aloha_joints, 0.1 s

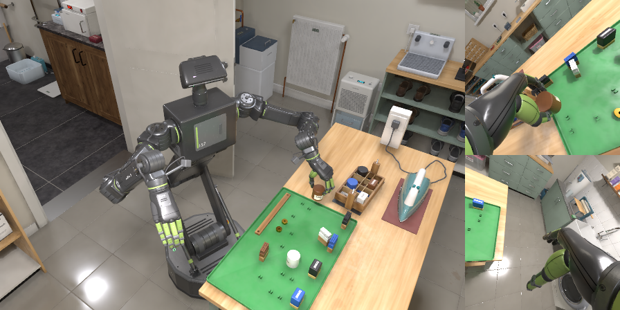R joints 85 56 -39 89 62 -105 26, 521 -398 350, 0 0 -100, 99 -16 0, 96, tips 15 -12 123, 21 106 124, 4 106 125, -13 107 122, -28 104 102. L joints 66 50 -54 110 45 -95 63, 530 259 158, 0 0 -100, -95 -30 0, 41, tips 15 -19 124, 24 -76 126, 6 -75 125, -10 -42 56, -22 -42 51. Torso joints 433. Base. Camera 1223 -668 1256, -63 44 -64, 57 82 0
[1.149, 0.873, -0.948, 1.919, 0.794, -1.664, 1.099, 0.43, 0.015, -0.019, 0.124, 0.024, -0.076, 0.126, 0.006, -0.075, 0.125, -0.010, -0.042, 0.056, -0.022, -0.042, 0.051, 1.491, 0.983, -0.680, 1.553, 1.083, -1.837, 0.458, 1.00, 0.015, -0.012, 0.123, 0.021, 0.106, 0.124, 0.004, 0.106, 0.125, -0.013, 0.107, 0.122, -0.028, 0.104, 0.102, 0.433, 0.000, 0.000, 0.000]

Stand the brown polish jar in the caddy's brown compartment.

[1.118, 1.003, -0.888, 1.902, 0.864, -1.580, 0.989, 0.28, 0.016, -0.036, 0.121, 0.023, -0.066, 0.124, 0.006, -0.068, 0.123, -0.010, -0.042, 0.056, -0.021, -0.041, 0.052, 1.491, 0.983, -0.680, 1.553, 1.082, -1.837, 0.458, 1.00, 0.015, -0.012, 0.123, 0.021, 0.106, 0.124, 0.004, 0.106, 0.125, -0.013, 0.107, 0.122, -0.028, 0.104, 0.102, 0.433, 0.000, 0.000, 0.000]
